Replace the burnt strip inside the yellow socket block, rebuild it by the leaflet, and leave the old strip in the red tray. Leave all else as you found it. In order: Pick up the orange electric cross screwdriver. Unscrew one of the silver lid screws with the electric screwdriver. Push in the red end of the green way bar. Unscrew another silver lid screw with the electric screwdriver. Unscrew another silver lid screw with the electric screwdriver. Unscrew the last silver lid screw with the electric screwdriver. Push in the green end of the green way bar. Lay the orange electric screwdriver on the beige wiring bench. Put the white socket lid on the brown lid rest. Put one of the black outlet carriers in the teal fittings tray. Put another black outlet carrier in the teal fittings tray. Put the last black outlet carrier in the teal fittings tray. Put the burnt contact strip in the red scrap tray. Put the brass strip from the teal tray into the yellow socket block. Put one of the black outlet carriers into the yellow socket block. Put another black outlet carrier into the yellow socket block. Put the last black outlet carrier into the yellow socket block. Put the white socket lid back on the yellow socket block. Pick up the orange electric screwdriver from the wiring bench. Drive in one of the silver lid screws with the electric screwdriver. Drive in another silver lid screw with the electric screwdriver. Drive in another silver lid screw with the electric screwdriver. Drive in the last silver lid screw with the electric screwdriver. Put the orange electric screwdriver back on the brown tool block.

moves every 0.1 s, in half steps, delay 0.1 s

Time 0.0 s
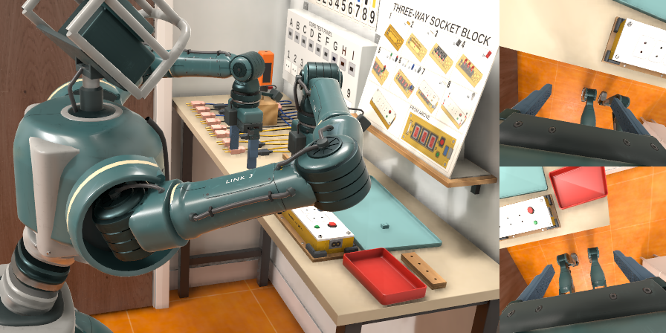C523 R538632540500600500535500406110e537587467 L507650627500600500534500406110e442607663

hold
R500496500 L500496500
R500484500e500484500 L500484500e500484500
R500470500e500468500 L500470500e500468500
R500456500e500458500 L500458500e500458500
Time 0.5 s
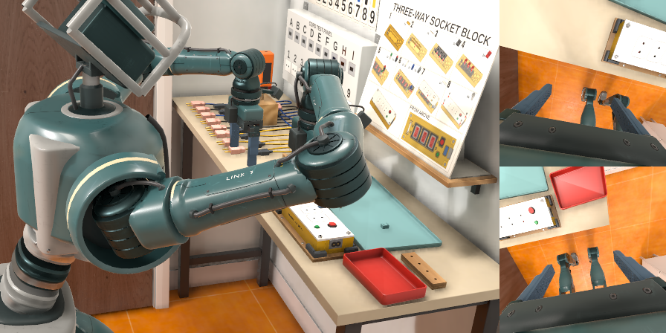C523 R538630540500600500535500406110e537586467 L507649627500600500534500406110e442605663

R500448500e499454501 L500448500e500456500
R500450500e499454501 L500448500e501456499
R500456500e500458500 L500456500e500458500
R500458500e500460500 L500460500e500458500
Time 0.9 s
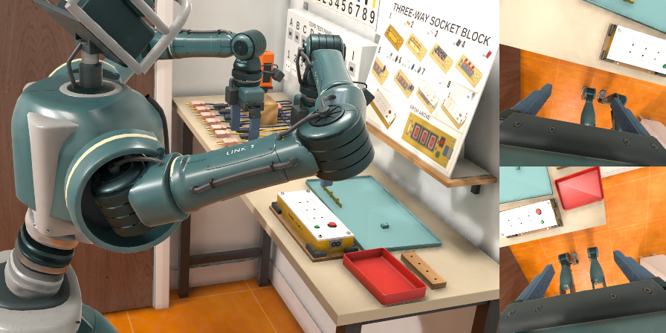C523 R538620540500600500535500406110e536576467 L507638627500600500534500406110e442596663

R500464500e500462500 L500464500e500460500
R500464500e500462500 L500462500e500462500
R500462500e500462500 L500462500e500462500
R500460500e500462500 L500462500e500462500
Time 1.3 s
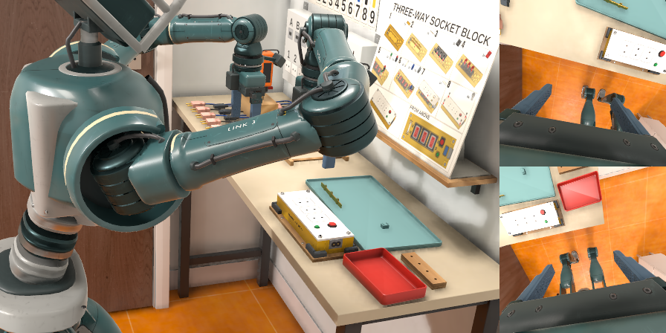C523 R538611540500600500535500406110e536568467 L507629627500600500534500406110e442587663

R500464500e500462500 L500464500e500464500
R500472500e501464499 L500472500e499464501
R500486500e503476500 L500486500e499476501
hold
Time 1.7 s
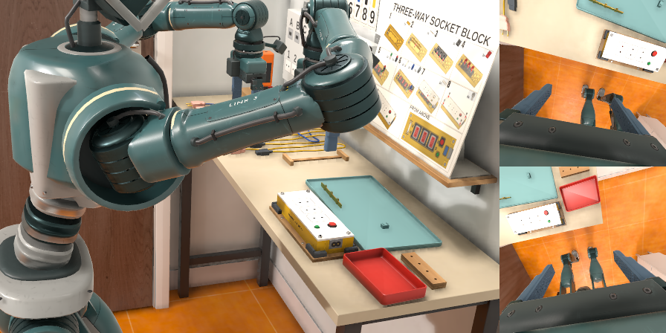C523 R538603540500600500535500406110e536559467 L507621627500600500534500406110e442579663

R500500500
hold
hold
R501506482500506500500 L492502485500510500500
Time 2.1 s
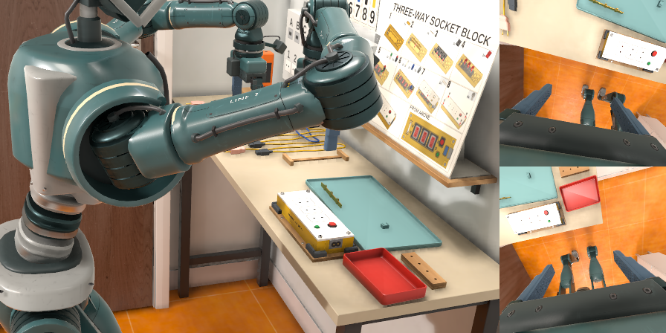C523 R538603540500600500535500406110e537558467 L507622627500600500534500406110e442578663

R502514460500516500500 L485508466500520500500
R501524435500526500500 L477512448500528500500
R500530418500532500500 L473514441500536500500
R502534408500534500500 L471516437500538500500
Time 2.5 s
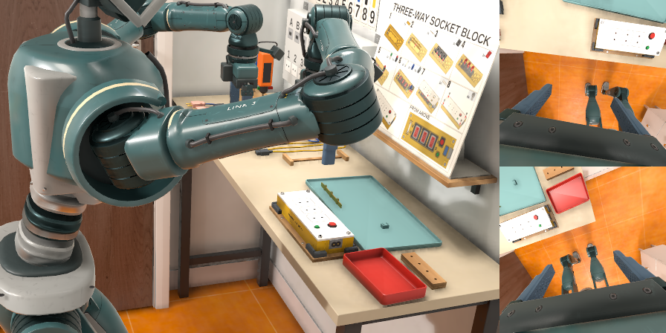C523 R538607530500600500521500402110e536561458 L503623619500600500518500402110e443578663

R503536404500536500500 L471516437500536500500
R501534405499536501500e459528412 L473514441500534500500
R500532415499534501500 L476512450500532500500
R501524435499526499500 L485510466499522501500
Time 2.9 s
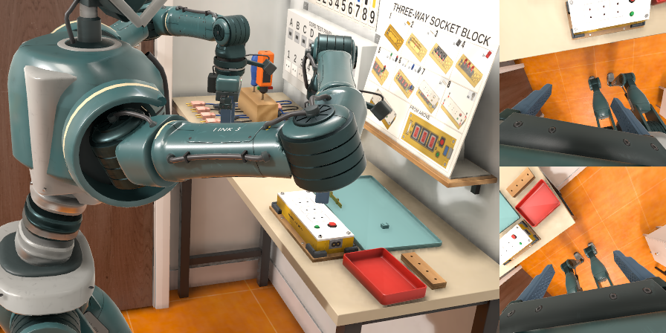C523 R538615510500600500494500400110e528567438 L497627606500600500491500400110e446579662

R500516456499516499500 L492506485499510501500
R501508479499508501500 L497502494
hold
hold
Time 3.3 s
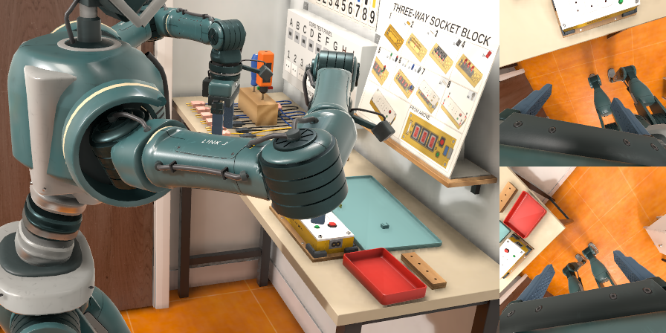C523 R538618502500600499483500401110e523572429 L495628603500600500483500401110e449579661

hold
B501501502
B503503506
B507507513
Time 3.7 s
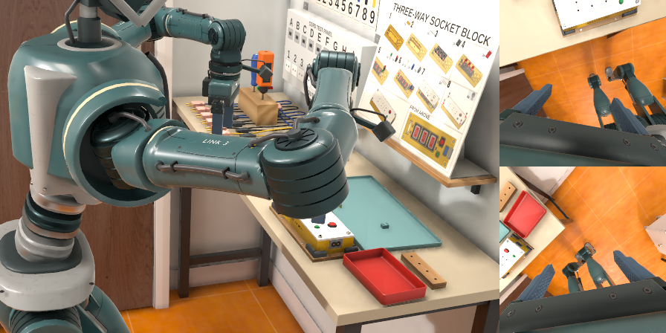C523 R538618502500600499484499401110e523572430 L495628603500600500484500401110e449579662

B511512520
B515516527
B518519534
B521522540
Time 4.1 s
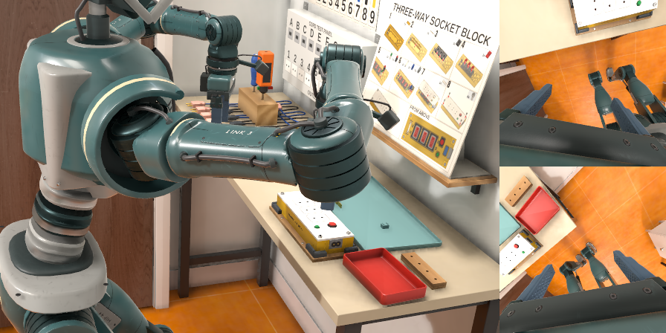C523 R543618516500600499490499400110e531572441 L493628614500600500491500400110e443579668

B524526545
B526529550
B528532555
B530534560
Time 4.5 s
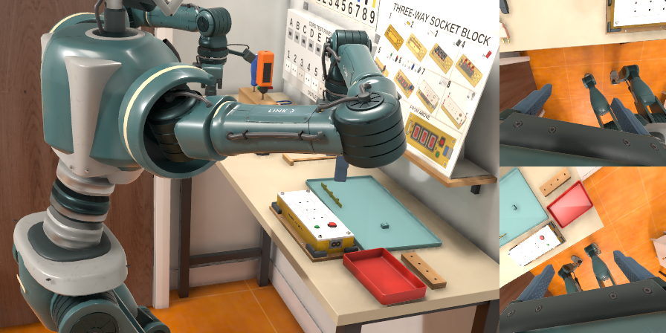C523 R549618547500600499505499400110e547572469 L486628637500600500505500400110e430579682

B532536563
B533538566
B534540567
B535540569
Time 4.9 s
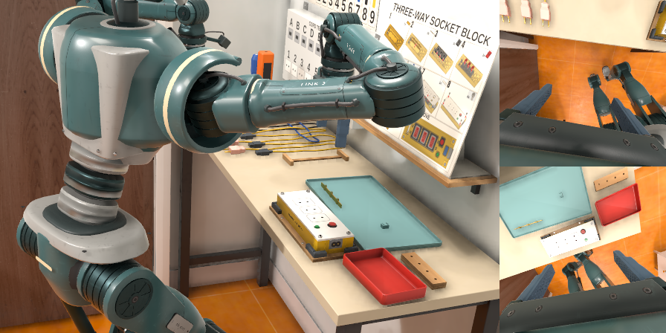C523 R550618589500600499524499403110e564572511 L471628665500600500524500403110e408579698

B536540569
R500500500501500499500 B535540569
B535540569
B534539567
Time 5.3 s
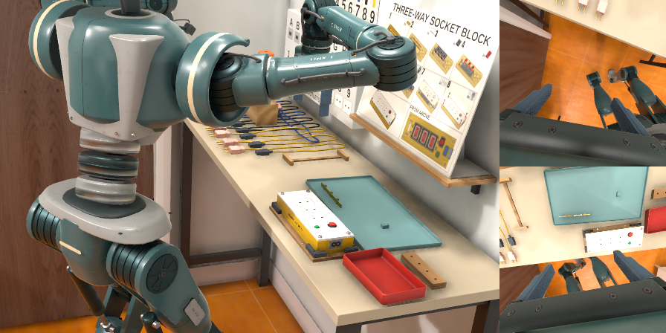C523 R543618635501600499544499410110e572572561 L449628692500600500544500410110e380579711

B533538566
B531536562
B530534558
B528531554
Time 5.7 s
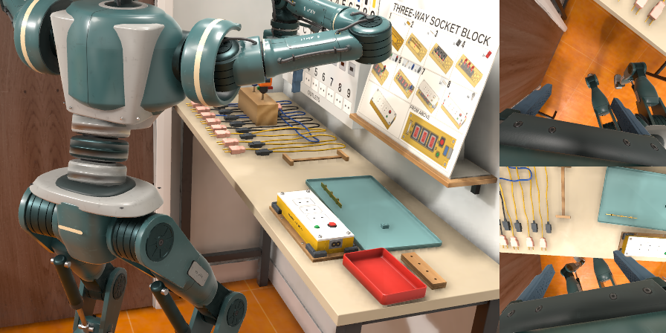C523 R529618670501600500559499419110e570572609 L427628710500600500559500419110e352579717

B526528550
B523526545
B520522539
B517518533
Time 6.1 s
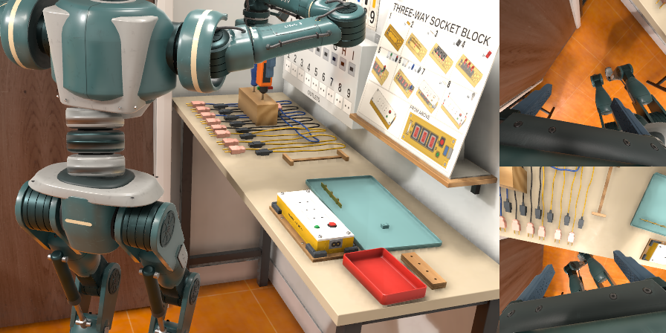C523 R510618702501600500572499430110e562572645 L403628724500600500572500430110e330579719

B514515526
B511511520
B507507513
hold
